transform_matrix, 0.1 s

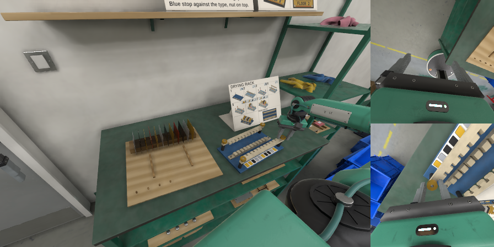R 326 -800 84, 1 1 -100, 74 67 1, 34. L 553 287 264, 0 0 -100, 0 -100 0, 110. Base. Head -32 38. Camera 127 -47 625, 67 -41 -62, -53 -85 0
right matrix: -0.668 0.744 0.010 0.326 0.744 0.668 0.006 -0.800 -0.002 0.011 -1.000 0.084; gripper: 0.034
left matrix: 1.000 0.001 -0.002 0.553 0.001 -1.000 0.000 0.287 -0.002 0.000 -1.000 0.264; gripper: 0.110
base: 0.000 0.000 0.000
head: -0.555 0.667

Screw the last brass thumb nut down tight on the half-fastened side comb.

right matrix: -0.668 0.744 0.009 0.327 0.744 0.668 0.007 -0.800 -0.001 0.011 -1.000 0.085; gripper: 0.015
left matrix: 1.000 0.001 -0.001 0.553 0.001 -1.000 -0.001 0.287 -0.001 0.001 -1.000 0.264
